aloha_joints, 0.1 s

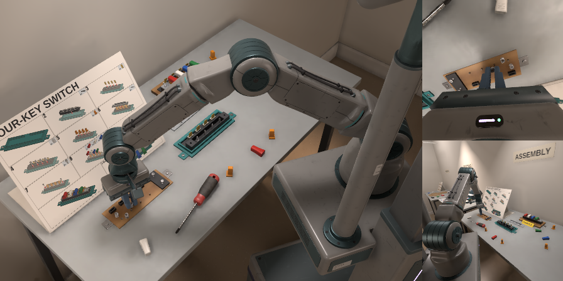R joints -70 53 11 75 -11 52 68, 207 607 31, 0 0 -100, -26 97 0, 9. Torso joints 492. Base. Camera -538 646 1076, 63 -22 -75, -33 -95 1
[-1.219, 0.932, 0.195, 1.315, -0.197, 0.915, 1.195, 0.08, 0.492, 0.000, 0.000, 0.000]

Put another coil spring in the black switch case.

[-1.169, 0.861, 0.203, 1.411, -0.197, 0.893, 1.148, 0.06, 0.492, 0.000, 0.000, 0.000]
